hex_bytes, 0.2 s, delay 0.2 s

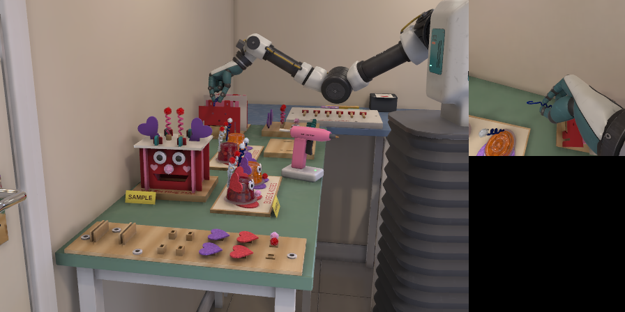R -60 268 1712, -15 94 -30, -94 -4 35, 0, tips 15 36 124, 16 56 125, 7 45 62, -10 42 56, -22 42 51. Base. Camera 434, 0 27 96, 100 0 0

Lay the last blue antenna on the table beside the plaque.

7E9819A55851904827FFF800800800800800800800800800800800800800800800800800800
